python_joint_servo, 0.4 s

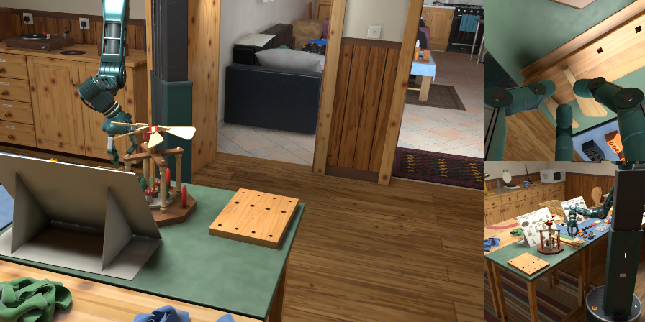R joints -65 18 83 41 -106 87, 178 381 880, 0 0 -100, 98 -21 0, 23, tips 0 -20 153, 17 10 153, -17 10 153. Torso joints 775. Base. Camera 473 1877 1502, -41 -83 -38, -90 43 5
arm.servo_j([-1.141, 0.314, 1.449, 0.716, -1.858, 1.526])
arm.gripper.move(0.023)
arm.move_thumb(0.000, -0.020, 0.153)
arm.move_index(0.017, 0.010, 0.153)
arm.move_middle(-0.017, 0.010, 0.153)
torso.move(0.775)
base.move(0.000, 0.000, 0.000)

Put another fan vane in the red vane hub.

arm.servo_j([-1.116, 0.308, 1.359, 0.698, -1.807, 1.436])
arm.move_middle(-0.018, 0.010, 0.153)
